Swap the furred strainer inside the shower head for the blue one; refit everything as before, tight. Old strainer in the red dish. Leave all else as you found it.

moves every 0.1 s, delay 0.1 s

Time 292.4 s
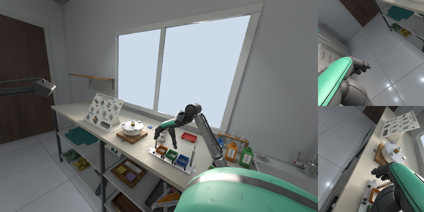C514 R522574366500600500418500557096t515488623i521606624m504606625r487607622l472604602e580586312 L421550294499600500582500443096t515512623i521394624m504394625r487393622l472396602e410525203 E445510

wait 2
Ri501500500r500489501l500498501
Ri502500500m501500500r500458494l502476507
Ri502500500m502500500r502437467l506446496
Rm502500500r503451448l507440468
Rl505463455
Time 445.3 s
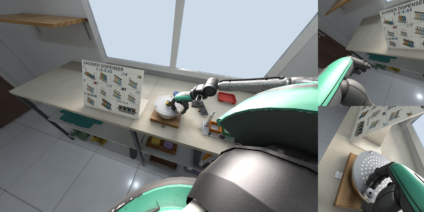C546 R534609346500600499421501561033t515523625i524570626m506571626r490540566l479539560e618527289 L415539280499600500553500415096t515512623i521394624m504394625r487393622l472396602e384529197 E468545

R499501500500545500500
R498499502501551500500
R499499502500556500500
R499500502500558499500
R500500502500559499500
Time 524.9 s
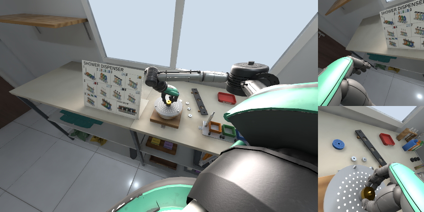C546 R521605361500600500590500543023t515528625i524565625m506566625r490540564l479539558e578545326 L415539280499600500553500415096t515512623i521394624m504394625r487393622l472396602e384529197 E468545

R500499500500472500500r500500497
R500499499500457500500r500500497l500500498
R500499499500447500500i499493498r500500497l500500498e540485481
R500500499500444500500
R500500499500444501500t501517495m499491497r500501497l500501498
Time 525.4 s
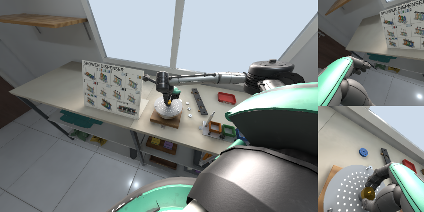C546 R521605361500600500547500588023t516527625i524564625m507566625r490540560l479539554e589541321 L415539280499600500553500415096t515512623i521394624m504394625r487393622l472396602e384529197 E468545

R501500498500444501500t501519494i499492497m499490496l500501498
R501499498500445501500t501521493i498491497m499489496
R501500499500447500500i498490497m500489496r499501499l500501499
R501500499500450500500l500501499
R501500499500455501500r500501499
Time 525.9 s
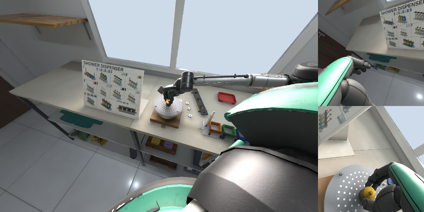C546 R521605361501600500455500589022t516528624i523564625m506566625r490541557l478541552e607535306 L415539280499600500553500415096t515512623i521394624m504394625r487393622l472396602e384529197 E468545

R501500500500459501500
R501499501500461501500
R501500501499462500500r499501499
R501500501499461500500
R502500501499459500500
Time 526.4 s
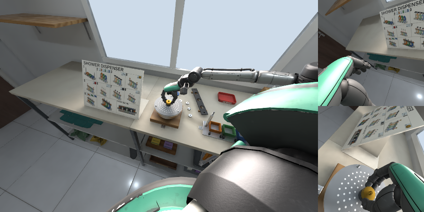C546 R521605361501600500408500538022t516528624i524564625m506566626r490542556l478541551e609534304 L415539280499600500553500415096t515512623i521394624m504394625r487393622l472396602e384529197 E468545

R502500501499454500500
R501501501499449500500e474507526
R501500501499445500500
R501500501499444499500
R500501501499443499500
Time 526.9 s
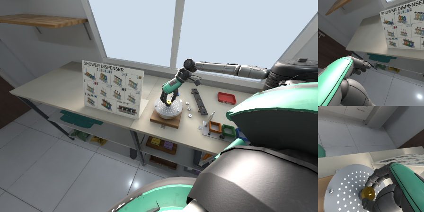C546 R522605361499600501410500456022t516529624i524565625m506566626r490542556l478541551e599538314 L415539281499600500553500415096t515512623i521394624m504394625r487393622l472396602e384529197 E468545

R500500501499443499500e453506528
R500500501499443498500
R500500501499444498500
R500498500499457498500t500519494r500501500
R500494500499478499500
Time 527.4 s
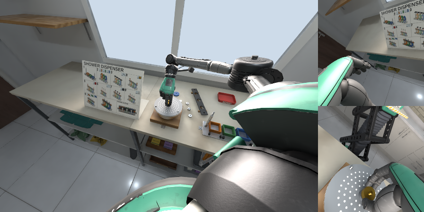C546 R522605361499600500486500401022t515529624i524564625m506566626r490542556l478541551e578541327 L415539281499600500553500415096t515512623i521394624m504394625r487393622l472396602e384529197 E468545

R500487500
R500479500500499499500t501516495i499492498m500489496
R500480499t501513496i499493498m500491496
R500489500t501515496m499490496
Rt502518495i499493498m499490496
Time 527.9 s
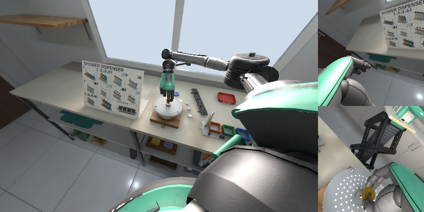C546 R522598361500600500497500400022t514527624i524564625m507566625r490543556l478541551e575540328 L415539281499600500553500415096t515512623i521394624m504394625r487393622l472396602e384529197 E468545

Rt502520494i499492498m499489496
Rt502521494
R500499499500502500500i498491497e503496499
R500496499500509500500e507495498
R501494499500516500500
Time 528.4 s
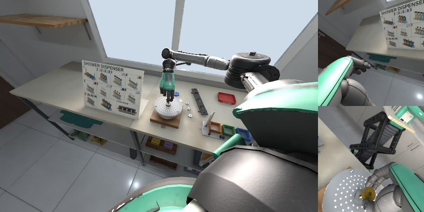C546 R522598361500600500495500400022t514528624i524564625m506566626r490543556l478541551e575539328 L415539280499600500553500415096t515512623i521394624m504394625r487393622l472396602e384529197 E468545

R503493499500520500500
R505495498500521500500
R506497497500521501500
R507498496500520501500
R507498496500520500500
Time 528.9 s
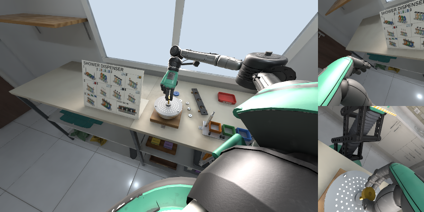C546 R523596360500600500461500408022t514528624i523564625m506566626r490543556l478541551e583537325 L415539280499600500553500415096t515512623i521394624m504394625r487393622l472396602e384529197 E468545

R506498497500520500500
R506498497500520501500
R507498497500520501500
R507498497500521500500
R506498497500521500500t503520494
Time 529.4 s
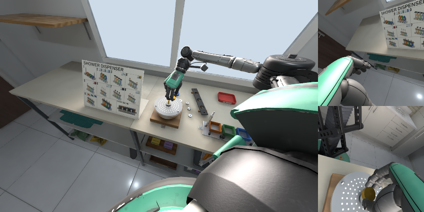C546 R527595359500600500432500427022t514528624i523564625m506566626r490543556l478541551e594537319 L415539280499600500553500415096t515512623i521394624m504394625r487393622l472396602e384529197 E468545

R506498496500520500500
R507499496500520501500
R507499496500520501500
R507499497500520500500
R506499497500520500500
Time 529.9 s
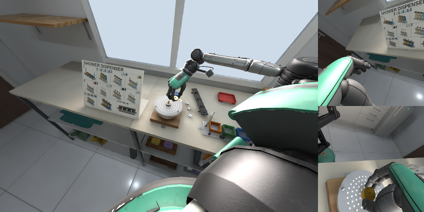C546 R530594357500600500410500456022t515528624i523564625m506566625r490543556l478541551e604535310 L415539280499600500553500415096t515512623i521394624m504394625r487393622l472396602e384529197 E468545

R506499497500520500500
R507500496500520501500
R507500496500520501500
R507500496500521500500
R506500497500520500500
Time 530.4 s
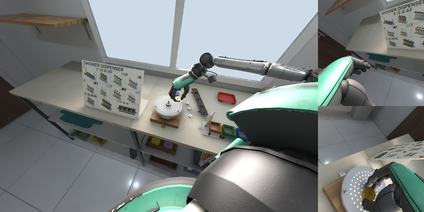C546 R533594355499600499401499490022t515528624i523564625m506566625r490543556l478541551e611532301 L415539280499600500553500415096t515512623i521394624m504394625r487393622l472396602e384529197 E468545

R506500497501520500500
R506500497501520500500
R506500497500520500500e511497482
R506500496500520501500
R506500496500520501500
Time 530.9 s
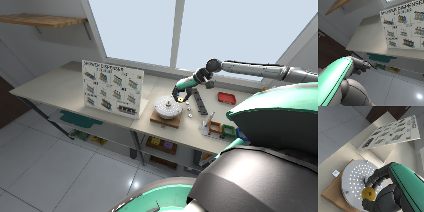C546 R536595354500600500403500525022t515528624i523564625m506566625r490543556l478541551e617529292 L415539280499600500553500415096t515512623i521394624m504394625r487393622l472396602e384529197 E468545

R507502496500520500500
R506502497500520500500
R505501497500520500500
R506501496500520500500
R506501496500520500500
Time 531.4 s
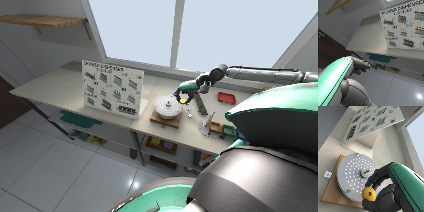C546 R539596352500600500418500557022t515528624i523564625m506566625r490543556l478541551e620527285 L415539280499600500553500415096t515512623i521394624m504394625r487393622l472396602e384529197 E468545

R506501496500520500500
R506501497500521500500
R506502497499521500500e502502494
R506502497499521500500e502505495
R506502497500520500500
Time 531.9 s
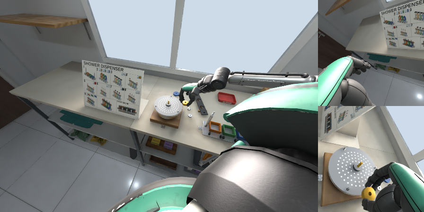C546 R543597351500600500443500582022t515528624i523564625m506566625r490543556l478541551e621525281 L415539280499600500553500415096t515512623i521394624m504394625r487393622l472396602e384529197 E468545

R505501497500520500500
R505503496500520500500
R505503497500521500500
R505503497500521500500
R505503498500520500500
